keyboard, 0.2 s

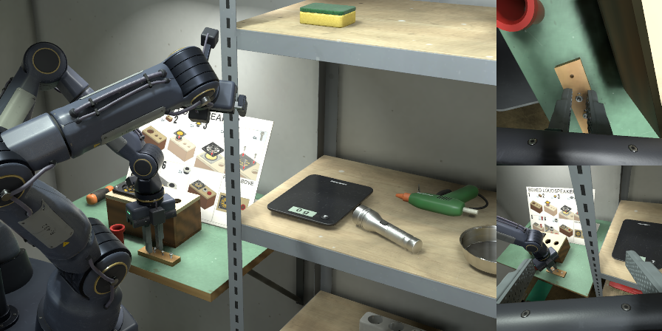R -77 395 1216, 7 50 87, 99 9 -13, 110. L -245 845 1509, 1 100 0, 85 0 53, 17. Base. Camera 876, -1 39 92, 100 2 0

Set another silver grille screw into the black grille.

L> x17
